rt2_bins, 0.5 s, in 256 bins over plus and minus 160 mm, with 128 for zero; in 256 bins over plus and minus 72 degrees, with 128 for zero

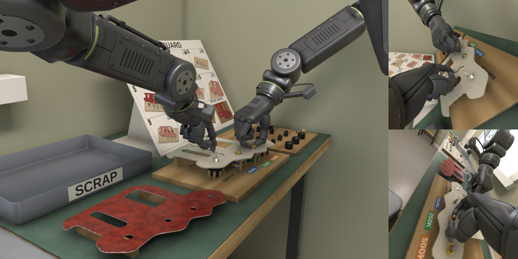R 448 -77 30, 0 5 -100, 2 100 5, 4, tips 14 27 90, 15 52 91, 5 36 62, -8 34 55, -18 33 50. L 474 59 35, 14 0 -99, -38 92 -5, 0, tips 27 -66 80, 24 -92 102, 5 -33 54, -8 -32 50, -19 -32 46. Base. Camera -68 461 273, 78 -57 -26, -59 -81 1

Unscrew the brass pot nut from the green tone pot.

0 127 128 127 128 129 216 255 129 131 127 129 125 127 128 128 126 128 128 126 128 128 126 128 128 128 128 128 128 254 128 128 128 128 128 128 128 128 128 128 128 128 128 128 128 128 128 128
